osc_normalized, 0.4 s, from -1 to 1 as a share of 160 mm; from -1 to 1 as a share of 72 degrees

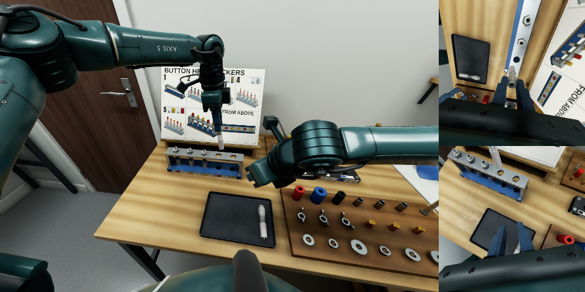R 407 -44 168, 44 28 -85, 61 -79 6, 23. L 546 76 224, -1 -12 -99, 100 0 0, 18. Base. Head 8 39. Camera 114 12 493, 77 11 -63, 14 -99 0

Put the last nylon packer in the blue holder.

[-0.210, -0.132, -0.244, -0.049, 0.200, -0.246, 0.59, 0.065, 0.008, -0.042, 0.078, -0.002, 0.006, 0.83, 0.000, 0.000, 0.000, 0.000, 0.000]
